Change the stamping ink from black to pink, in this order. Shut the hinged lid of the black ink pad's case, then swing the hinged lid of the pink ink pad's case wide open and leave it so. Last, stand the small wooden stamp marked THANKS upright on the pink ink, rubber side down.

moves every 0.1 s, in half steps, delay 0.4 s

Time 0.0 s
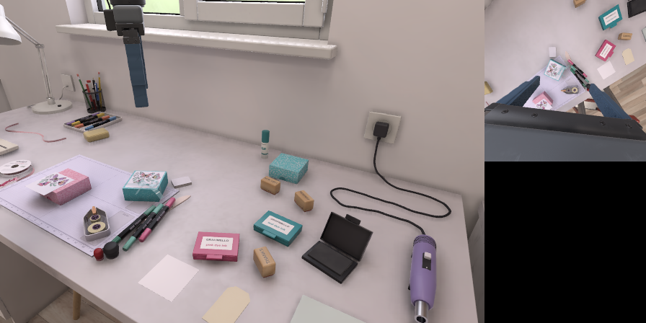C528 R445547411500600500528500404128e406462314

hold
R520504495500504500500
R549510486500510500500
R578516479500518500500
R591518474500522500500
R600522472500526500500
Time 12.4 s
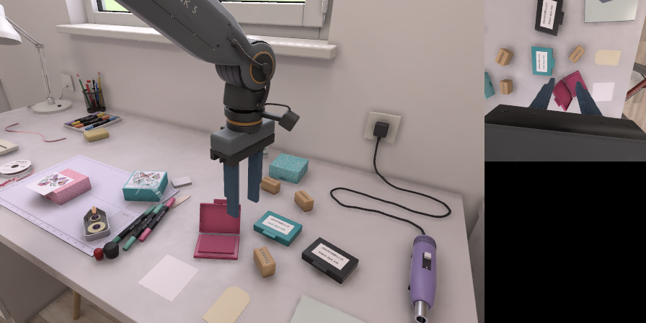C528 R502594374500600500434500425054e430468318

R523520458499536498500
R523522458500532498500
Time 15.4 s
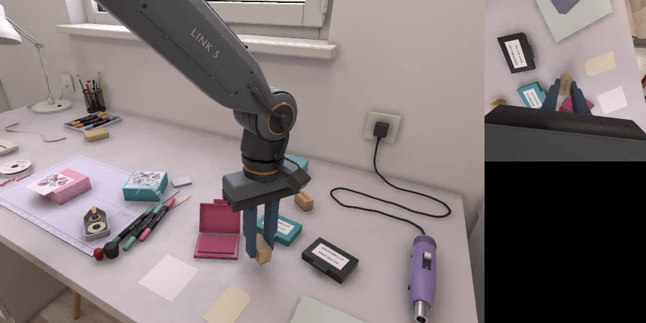C528 R509607359501600500411500455027e438471317

R476490512500464502500
R476492514500464500500
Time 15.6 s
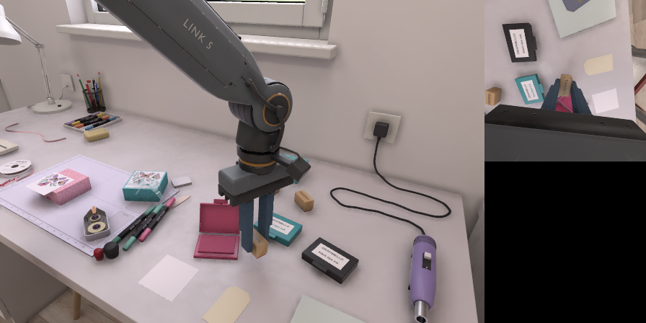C528 R506604361500600500419500441027e436470316

R476494514500464500500
R476498514500464500500
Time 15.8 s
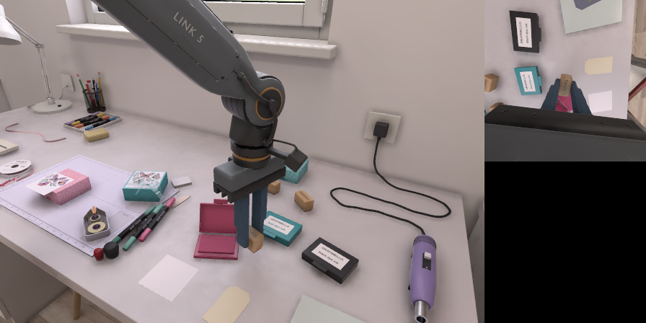C528 R504603362500600500428500430027e433469316

R474500514500464500500
R473502516502464500500
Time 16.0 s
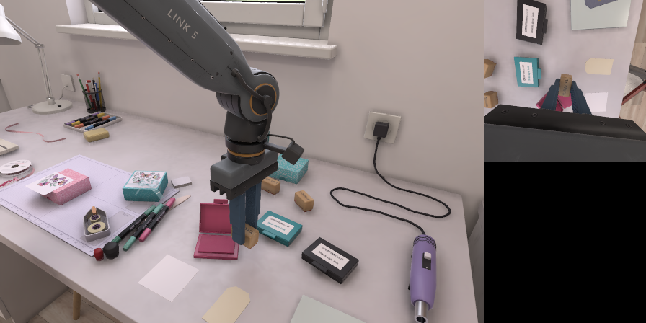C528 R501602364500600500438500421027e432468316

R473502516502464500500
R473506516500464502500
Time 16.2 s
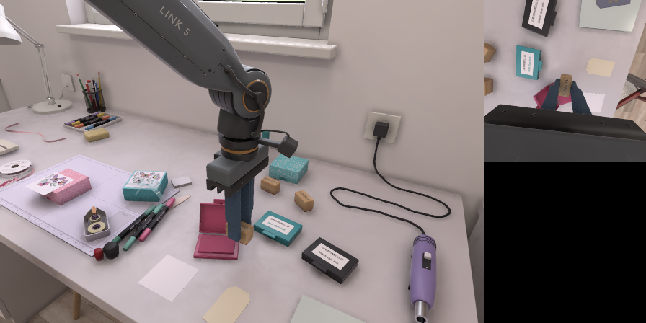C528 R499601365500600500447500415027e430467316

R471512515500466502500
R473520516500470500500
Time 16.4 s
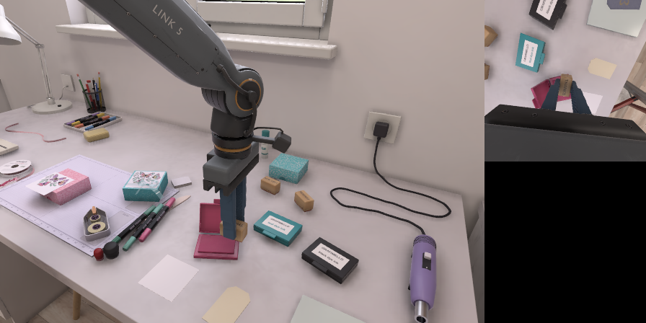C528 R496601367500600500462500408027e429467316

R476522514500478500500
R485516509500488500500
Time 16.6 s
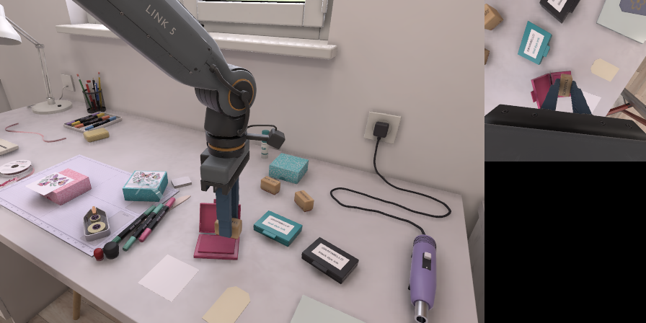C528 R493602368500600500475501403027e427467316

hold
hold
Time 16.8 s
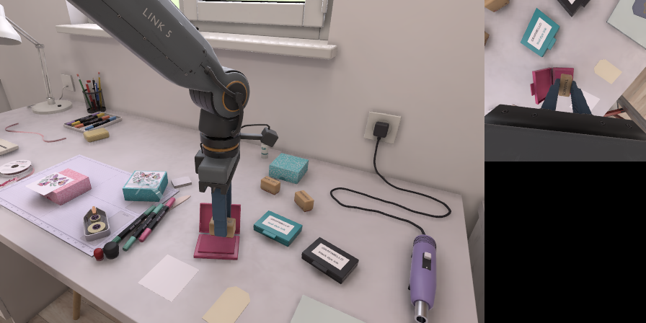C528 R490603370500600500487500401027e427467317

hold
R500510500500498500500
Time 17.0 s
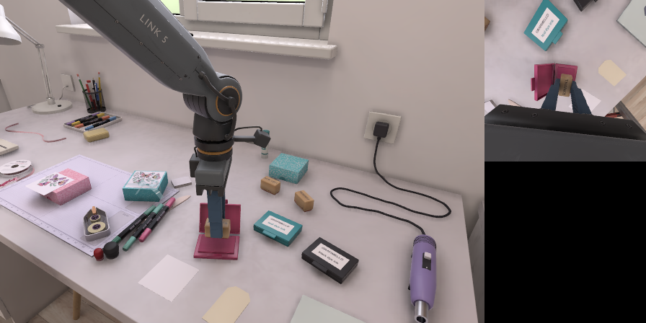C528 R488606372500600500494500400027e427467318

R498522500
R498524500
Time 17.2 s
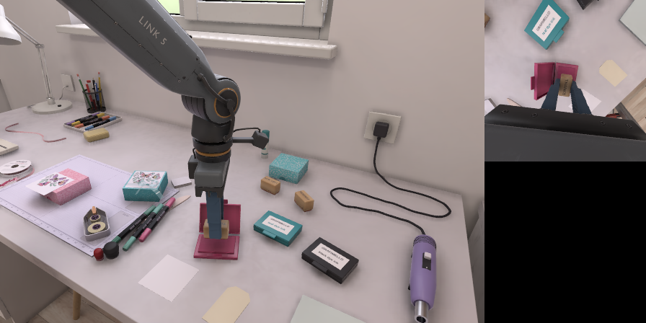C528 R487606372500600500495500400027e427467318

R500520500
R500514500
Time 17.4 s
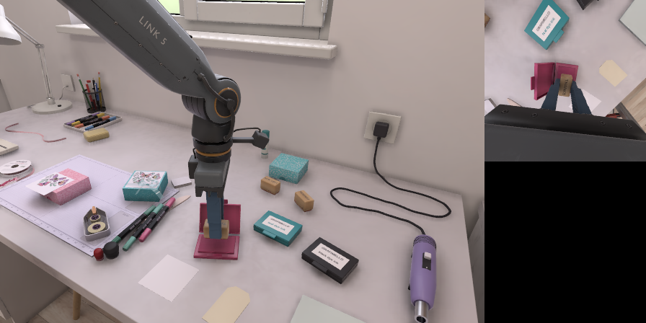C528 R487606372500600500495500400027e427467318

R500510500500500500514
R500506500
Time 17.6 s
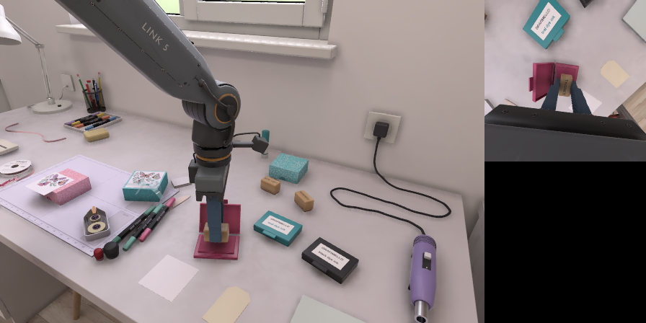C528 R487608372500600500496500400027e428468319

hold
hold
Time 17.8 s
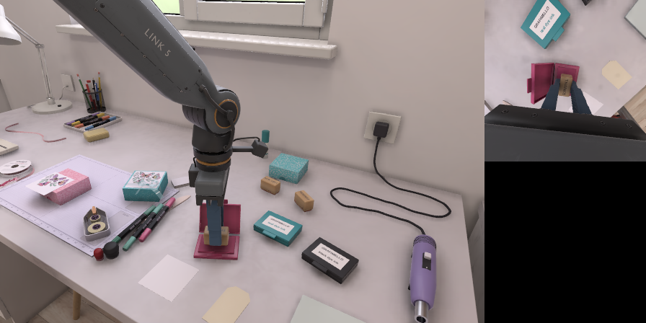C528 R487611372500600500496500400027e429468320

hold
hold
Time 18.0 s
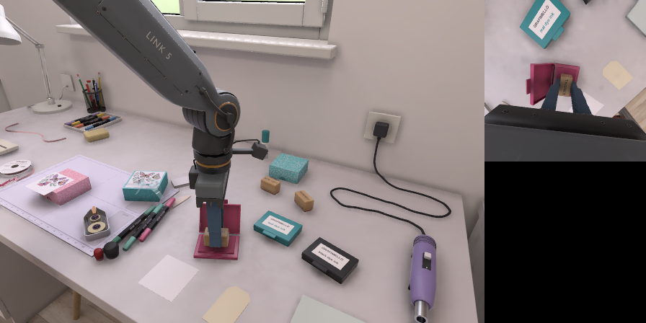C528 R487612372500600500496500400027e429468320

R500474500
R500444500
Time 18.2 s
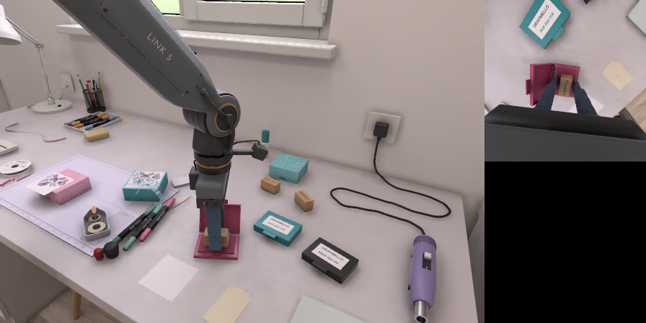C528 R487612372500600500496500400041e430469321

R499422498
R500414492500500500540
R499404479500500500540
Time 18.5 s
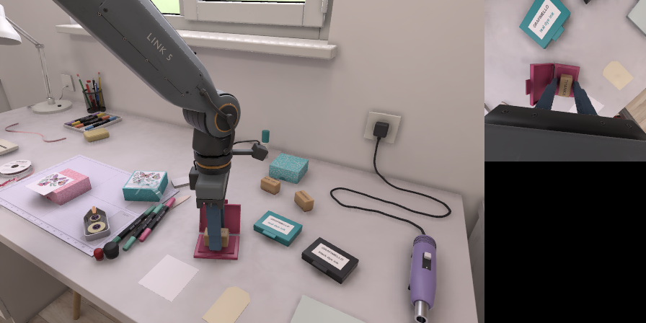C528 R487612372500600500496500400041e430469321

R498404468500500500540
R499416465500500500540
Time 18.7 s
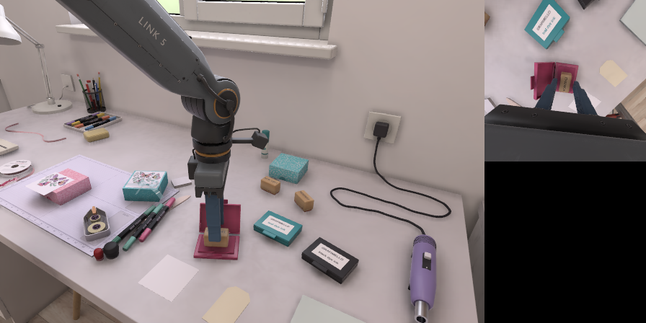C528 R487604372500600500496500400041e427467318

R500438467498500501540
R499466479498500501540
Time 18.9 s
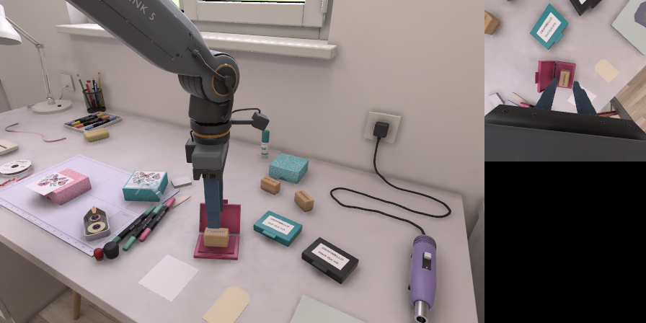C528 R487597371500600500496500400041e422465314

R500490492500500500540
R500500498500500500540
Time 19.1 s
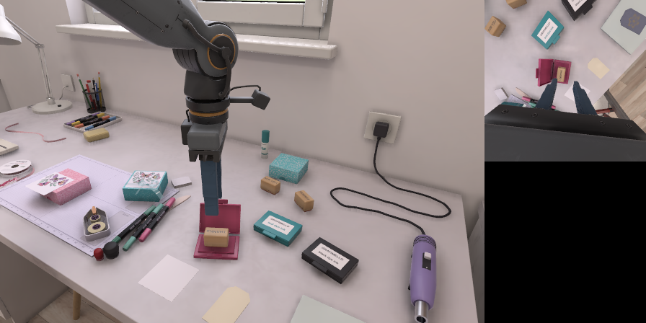C528 R487584367501600501496501400041e416462308

R500502500500500500540
R500502500498500500524
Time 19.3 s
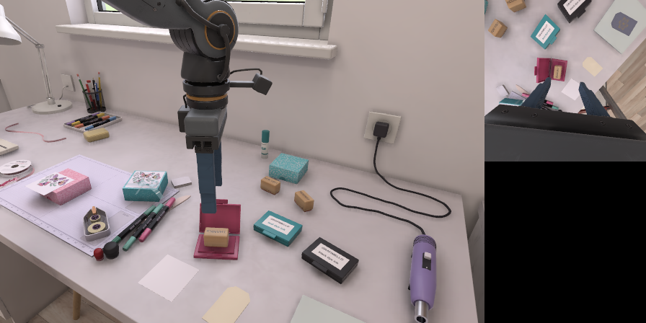C528 R487578363500600500496500400081e413461305

R500500500
hold
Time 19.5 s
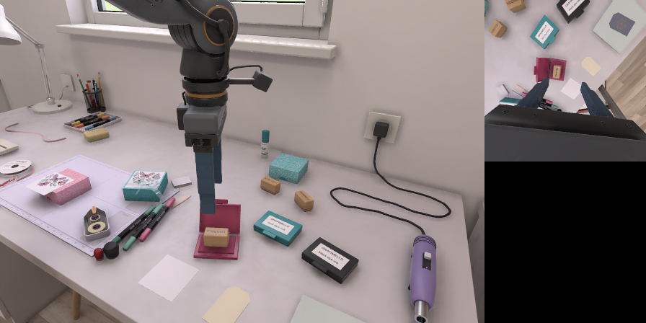C528 R487578363500600501496501400093e412461304

hold
hold
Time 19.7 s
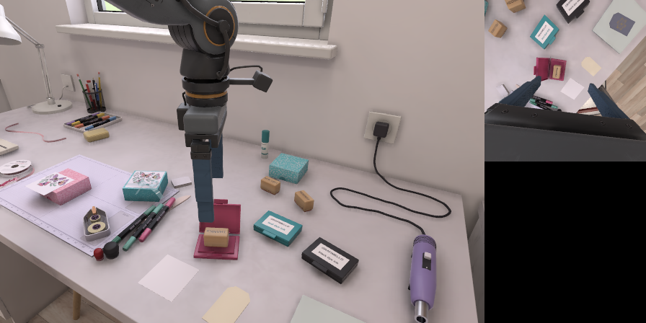C528 R487578363500600500496501400128e412461304

hold
hold
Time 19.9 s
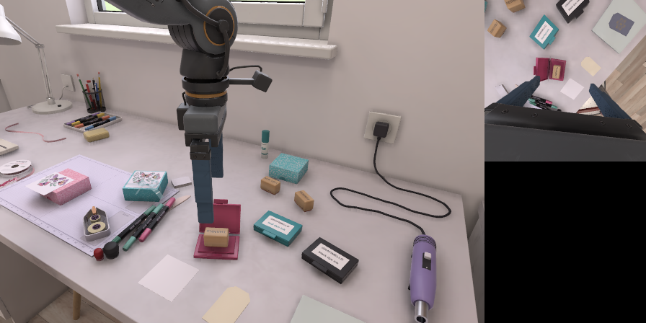C528 R487578363501600500496500400128e412461304

hold
hold
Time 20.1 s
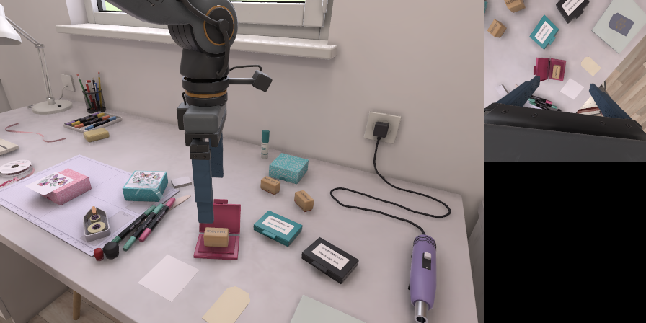C528 R487578363501600500496500400128e412461304

hold
hold
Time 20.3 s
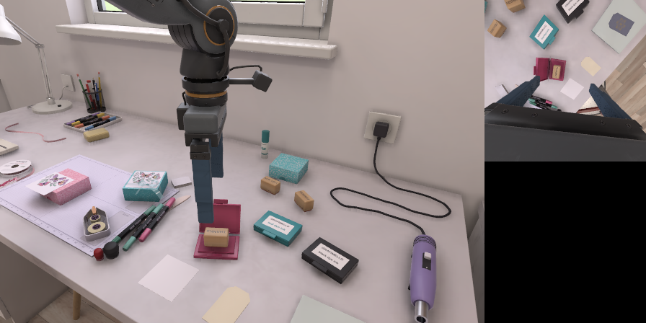C528 R487578363501600500496500400128e412461304

hold
hold
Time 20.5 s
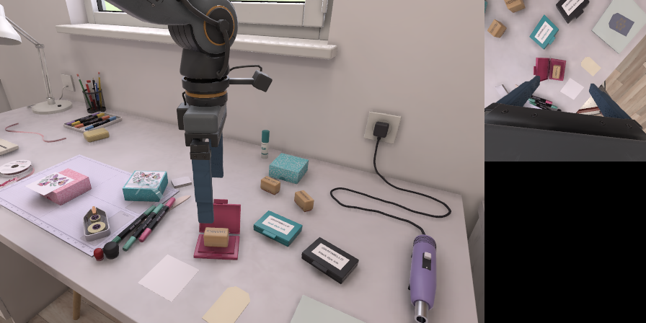C528 R487578363501600500496500400128e412461304

hold
hold
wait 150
done
